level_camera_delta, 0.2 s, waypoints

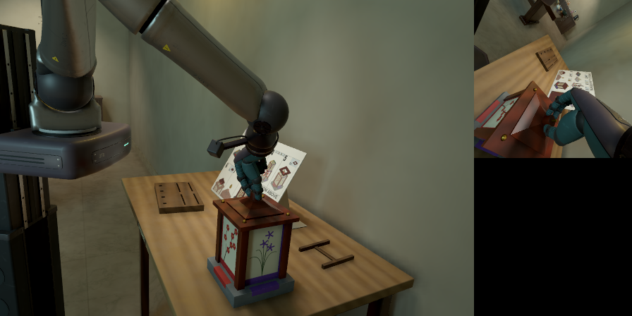R 58 260 690, 30 94 16, -43 -1 90, 16, tips 16 29 124, 24 59 125, 7 60 125, -10 43 56, -22 42 51. Base. Camera 1294, 2 26 97, 100 -7 0

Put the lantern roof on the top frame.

R500500500500500500524t500488500i501516500m500515500r500499503l500500502 B499500500
